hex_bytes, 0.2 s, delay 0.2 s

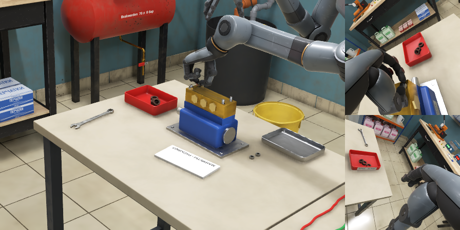R 208 524 1915, 0 100 0, -100 0 3, 96, tips 17 -13 122, 29 106 123, 6 107 125, -18 107 121. L 111 643 1579, 1 100 -1, 86 -1 -51, 0, tips 15 -34 107, 25 -56 109, 6 -44 69, -13 -40 61. Base. Camera 787, 2 43 90, 100 -5 0

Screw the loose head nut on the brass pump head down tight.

8008008008008008000008008008008008008008008008008008008008077F88007F17EEC9DFF17D288984E7FF78586A8008007F97FF7F3807800800800
